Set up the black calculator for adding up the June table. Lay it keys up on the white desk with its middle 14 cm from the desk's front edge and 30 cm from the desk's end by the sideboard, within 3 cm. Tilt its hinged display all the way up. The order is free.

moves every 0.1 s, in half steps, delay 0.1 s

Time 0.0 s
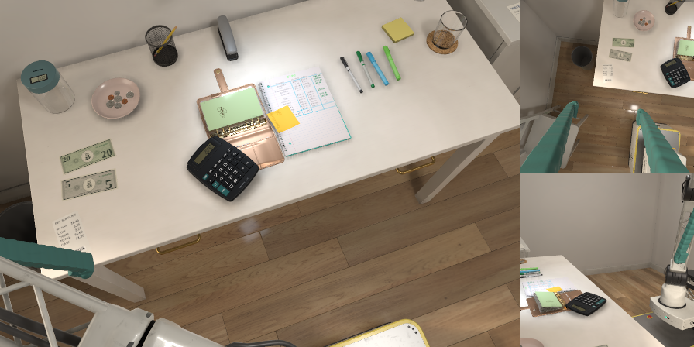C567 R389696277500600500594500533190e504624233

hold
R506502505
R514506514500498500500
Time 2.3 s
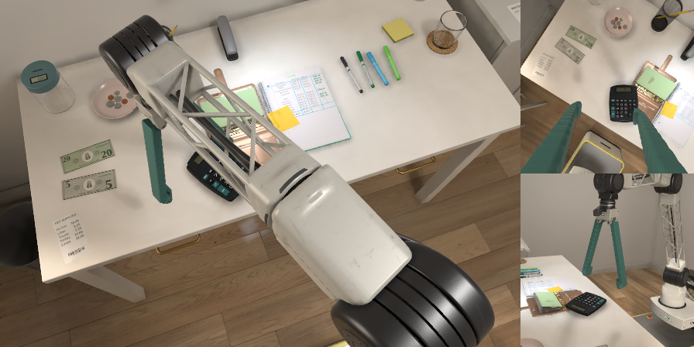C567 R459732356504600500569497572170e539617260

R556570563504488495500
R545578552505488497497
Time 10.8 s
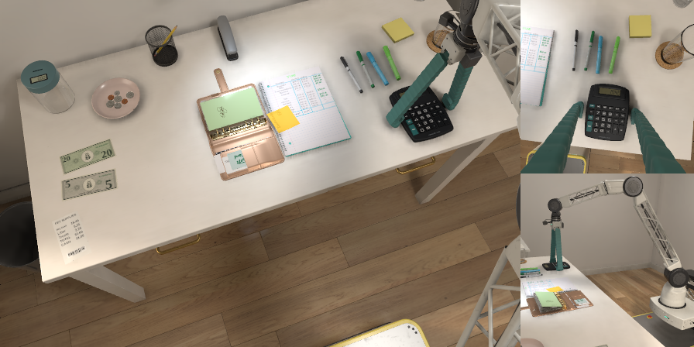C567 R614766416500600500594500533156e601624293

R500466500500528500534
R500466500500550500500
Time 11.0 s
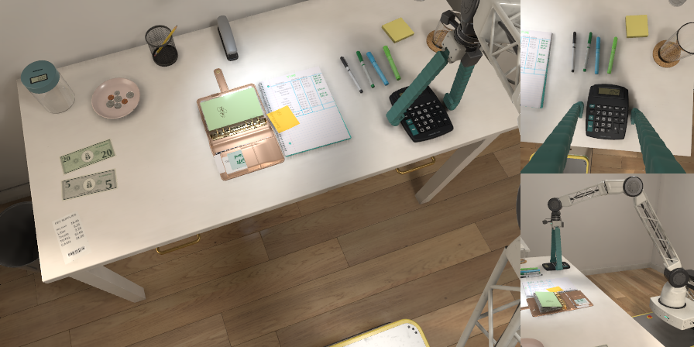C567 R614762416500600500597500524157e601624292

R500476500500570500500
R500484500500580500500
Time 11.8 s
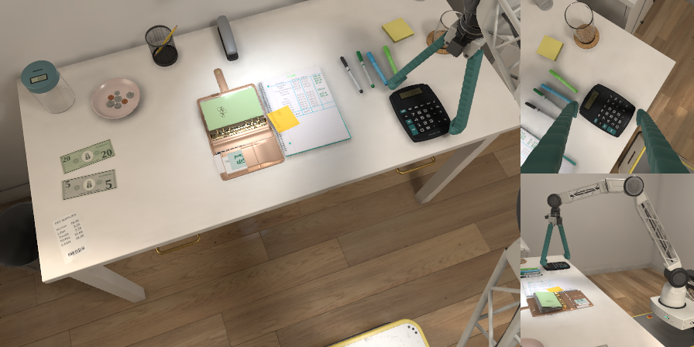C567 R613758416501600499560499420190e601624292

R500500500500558500500
R500498500500536500500
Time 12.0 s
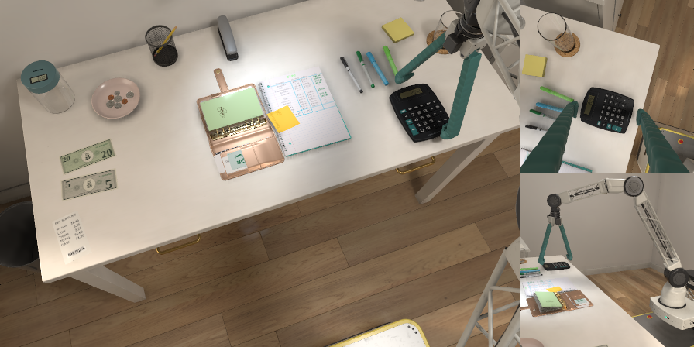C567 R613758416501600499544499410190e601624292

R502500501500516500500
hold
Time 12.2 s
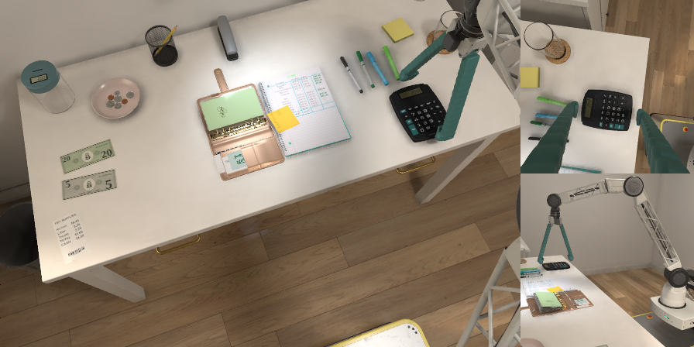C567 R614758416501600499533499406190e601624292

R500500500
hold
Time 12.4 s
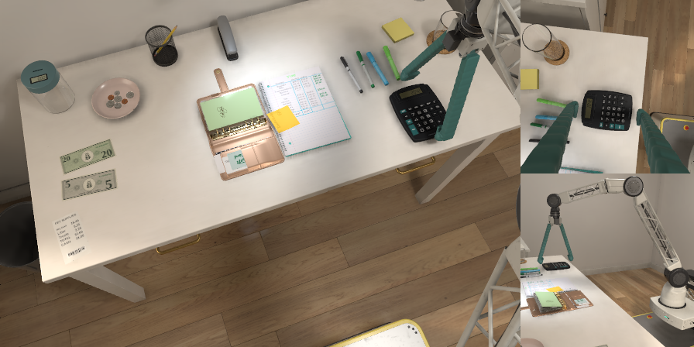C567 R614758416501600499533499406190e601624292

hold
R500510500
R498520499
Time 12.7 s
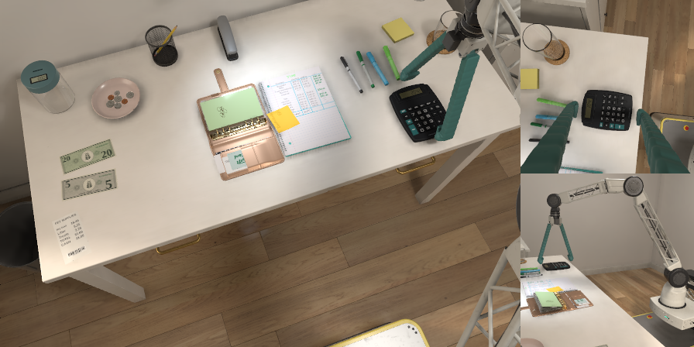C567 R614758416501600499533499406190e601624292

R498526499
R500526500
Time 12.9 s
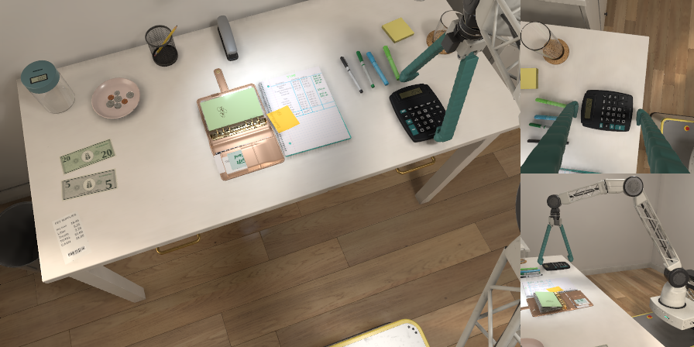C567 R613761416501600499533499406190e601624292

R500524500
R500520500500500500490
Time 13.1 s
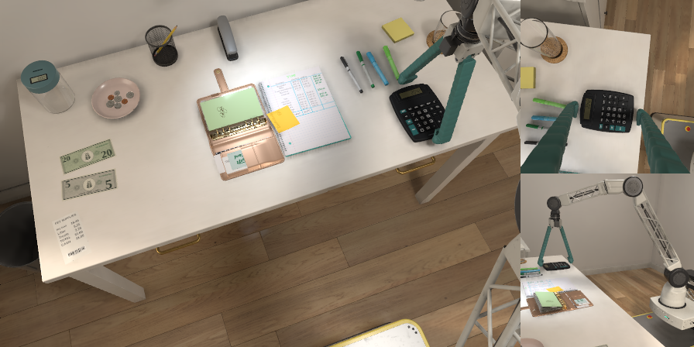C567 R613764416501600499533499406190e601625293

R500512500
hold
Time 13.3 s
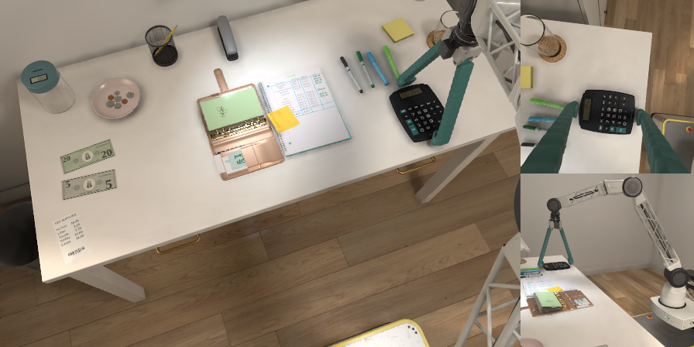C567 R613766416501600499533499406190e601625294

R500500500
R500500500500500500495
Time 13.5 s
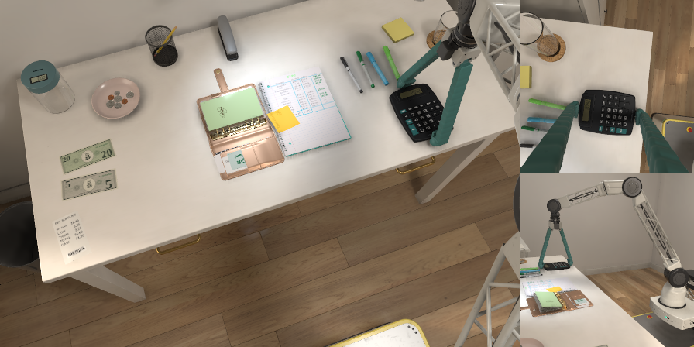C567 R613766416501600499533499406183e601625294

hold
hold
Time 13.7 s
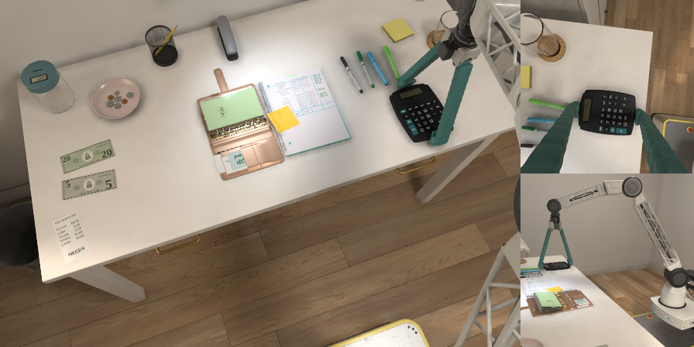C567 R613766416501600499533499406183e601625294

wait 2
R500500500502500501500
R500498500
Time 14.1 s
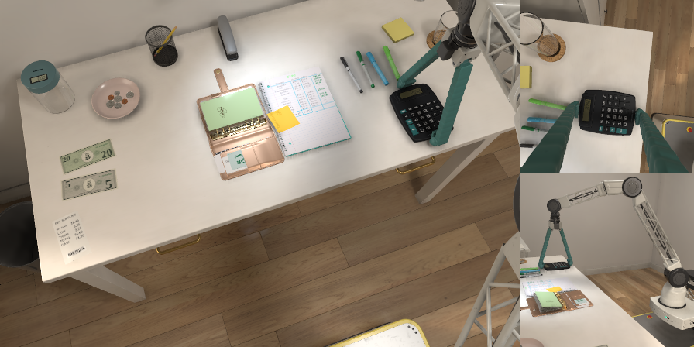C567 R613766416500600499533499406183e601625294

R500498500503500503500
R500496500504500501500
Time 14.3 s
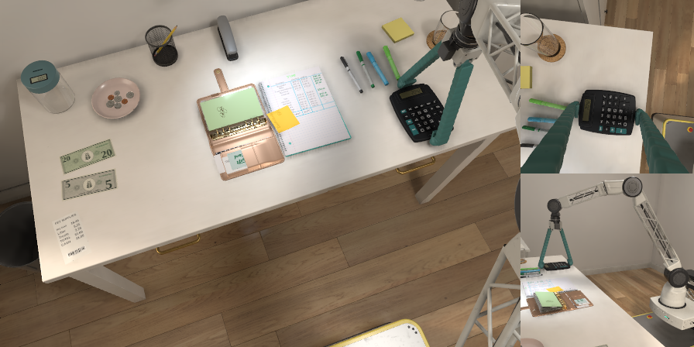C567 R613766416500600500533500406182e602624293

R498494499506500502490
R500494497506500502500
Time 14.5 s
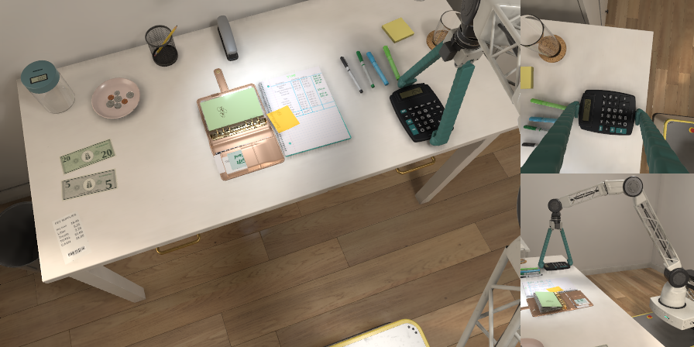C567 R613766416499600502533502406182e602623291

R501494498506500502500
R501494498506500502500
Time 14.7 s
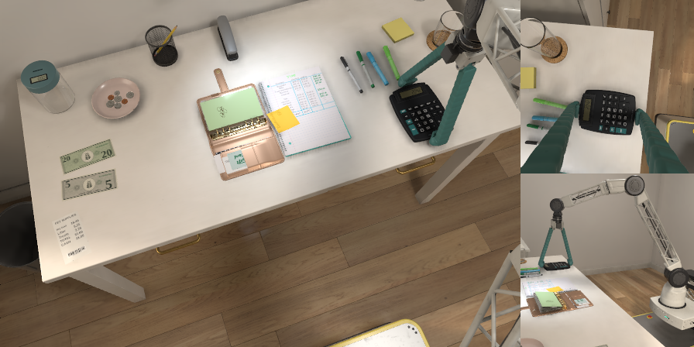C567 R613765416498600505533505406182e602621288

R500494497506500502500
R501496496504500501500
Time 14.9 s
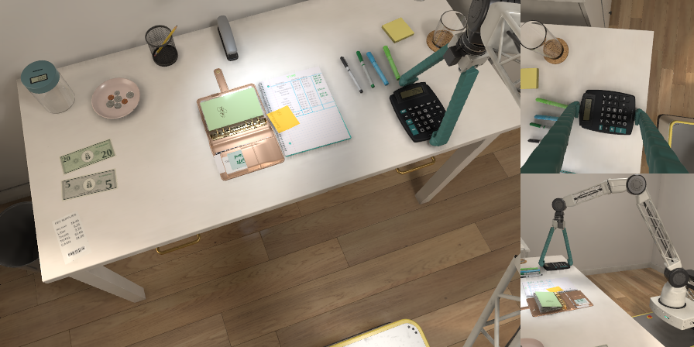C567 R613764416497600508533509406178e603620285

R503496497503500500492
R501498498502500501500
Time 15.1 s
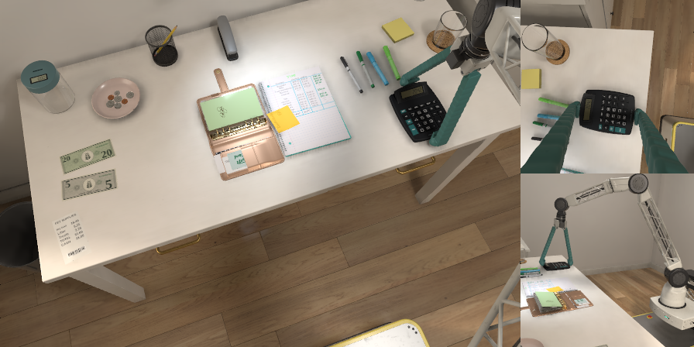C567 R614764415496599511533512406176e603618282

R500500497500500500500
hold
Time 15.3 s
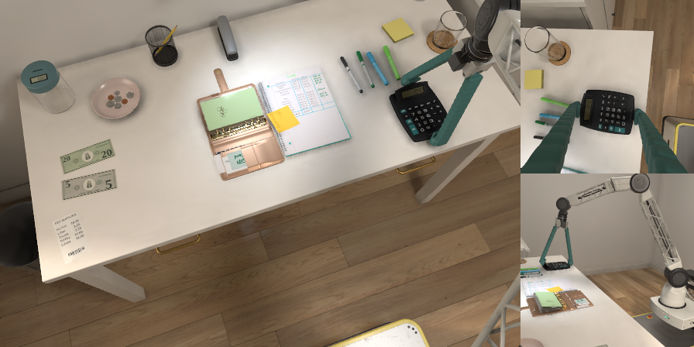C567 R614763415495599513533514407174e603618281

hold
R500502500497500500500
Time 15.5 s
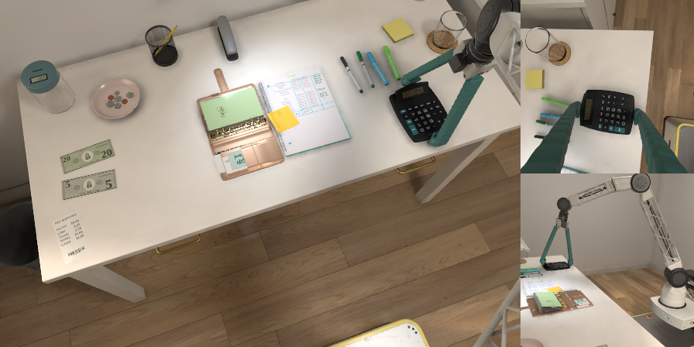C567 R614763415495599513533514407174e603617280

R500500500497500500506
hold
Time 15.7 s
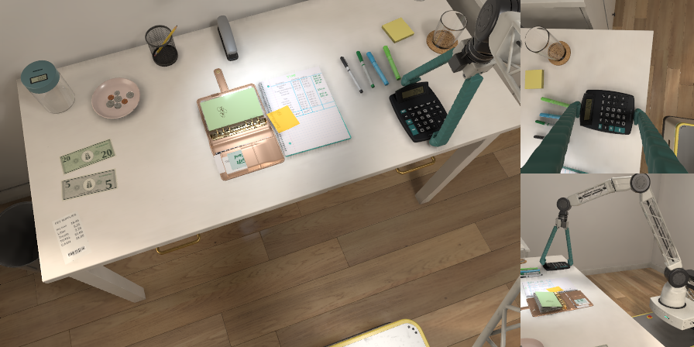C567 R614763415495599512533513407175e603618281

R500500500
hold
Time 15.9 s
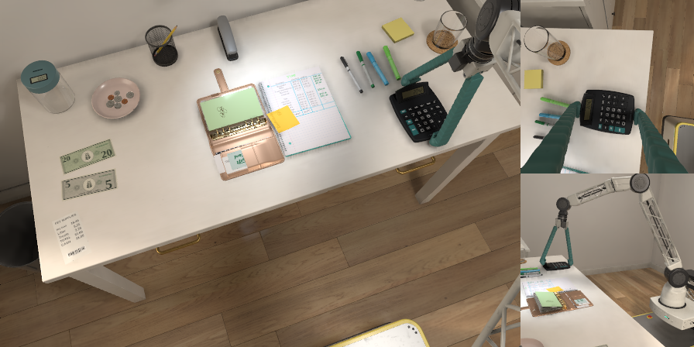C567 R614763415495599512533513406175e603618281

hold
hold
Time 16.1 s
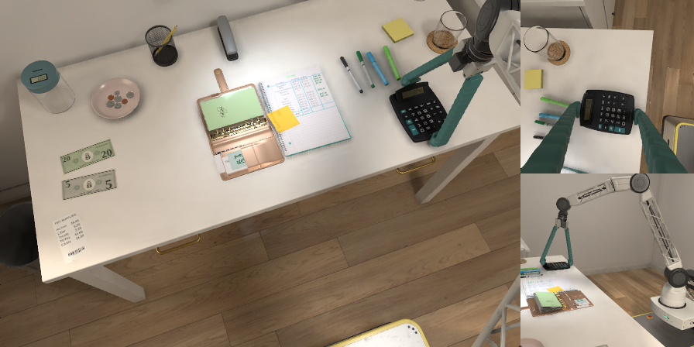C567 R614763415495599512533513406175e603618281

R500500500500500500515
R500500500
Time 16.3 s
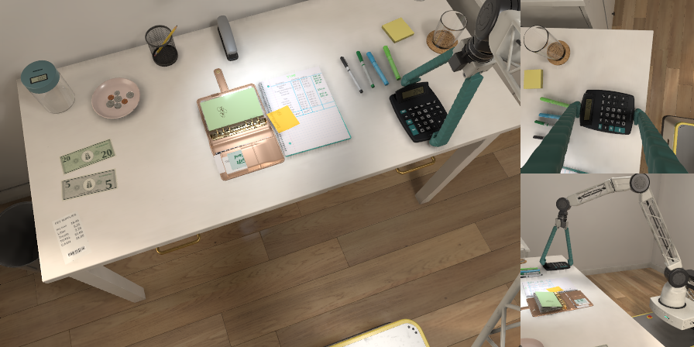C567 R614763415495599512533513406176e603618281

hold
hold
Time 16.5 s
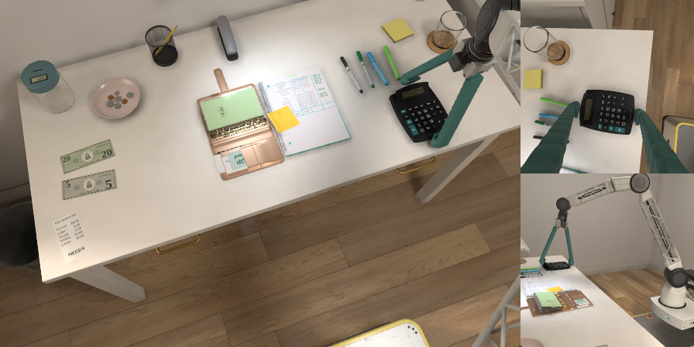C567 R614763415495599512533513406190e603618281

R500498500
R500488500
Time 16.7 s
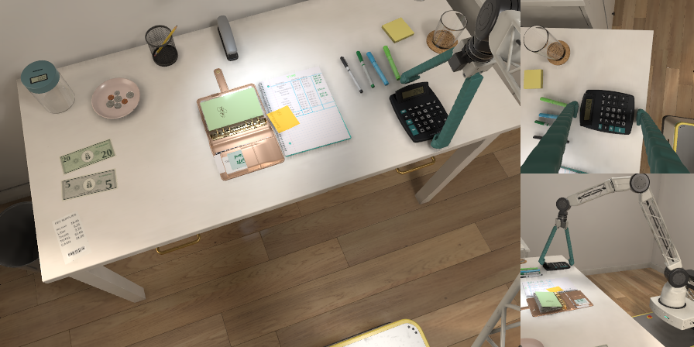C567 R614763415495599512533513406190e603618281

R500474500498500499500
R500452500497500497500
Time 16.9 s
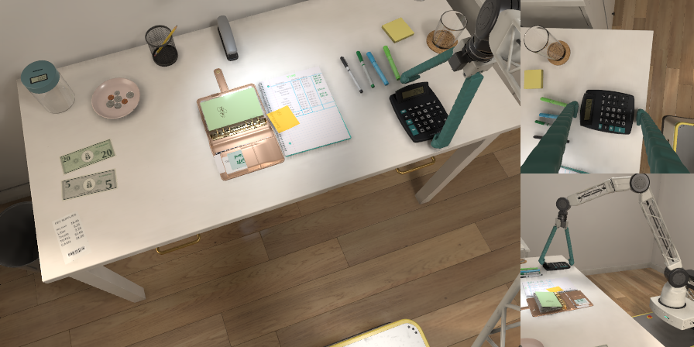C567 R614762415495599512533513406190e603618281

R500436497496500499500
R500422484494500498500
